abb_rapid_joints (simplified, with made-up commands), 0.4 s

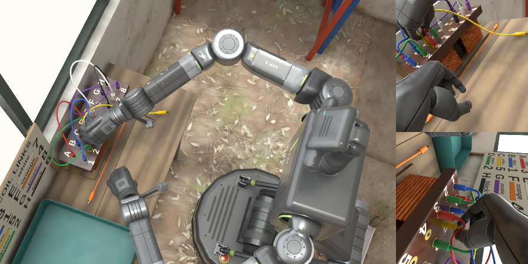R joints 97 11 -110 66 64 -16 -24, 698 52 163, 78 -3 -62, 4 100 0, 0, tips 15 38 124, 16 56 125, 6 44 67, -10 41 58, -22 41 53. L joints 81 51 -95 100 76 -30 20, 522 127 74, -1 -25 -97, -80 59 -14, 8, tips 15 -31 124, 16 -63 125, 7 -44 75, -10 -40 66, -21 -39 59. Torso joints 255. Base. Camera 341 439 1509, 1 -35 -94, -94 -32 10
T_ROB_R: MoveAbsJ [96.5,11.2,-109.7,65.9,64.0,-16.4,-24.0], v10, fine, tool0;
T_ROB_R: g_MoveTo 0.0;
T_ROB_R: Set_thumb [15.4,37.9,124.2];
T_ROB_R: Set_index [16.0,56.4,125.4];
T_ROB_R: Set_middle [6.4,44.5,66.7];
T_ROB_R: Set_ring [-10.2,41.5,58.4];
T_ROB_R: Set_little [-22.1,41.1,52.5];
T_ROB_L: MoveAbsJ [80.9,50.5,-94.8,100.2,75.7,-30.3,20.0], v10, fine, tool0;
T_ROB_L: g_MoveTo 7.9;
T_ROB_L: Set_thumb [15.1,-30.6,124.2];
T_ROB_L: Set_index [15.6,-63.1,125.2];
T_ROB_L: Set_middle [6.7,-43.9,74.7];
T_ROB_L: Set_ring [-9.7,-40.2,66.1];
T_ROB_L: Set_little [-21.1,-39.2,59.2];
Set_torso [255.1];
Set_base [0.0,0.0,0.0];

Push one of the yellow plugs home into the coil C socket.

T_ROB_R: MoveAbsJ [102.7,14.8,-108.0,75.7,61.7,-22.4,-18.1], v200, fine, tool0;
T_ROB_R: g_MoveTo 10.2;
T_ROB_R: Set_thumb [15.3,28.7,124.2];
T_ROB_R: Set_index [14.7,65.7,124.8];
T_ROB_R: Set_middle [6.5,44.1,75.9];
T_ROB_R: Set_ring [-10.1,40.5,63.9];
T_ROB_R: Set_little [-21.4,38.8,58.6];
T_ROB_L: MoveAbsJ [80.5,50.4,-95.0,100.0,75.6,-30.0,19.9], v10, fine, tool0;
T_ROB_L: Set_thumb [15.0,-30.7,124.3];
T_ROB_L: Set_index [15.5,-63.5,125.2];
T_ROB_L: Set_middle [6.6,-43.8,74.8];
T_ROB_L: Set_ring [-9.8,-40.2,66.5];
T_ROB_L: Set_little [-20.9,-39.2,59.3];
Set_torso [257.7];
Set_base [0.1,0.0,0.0];
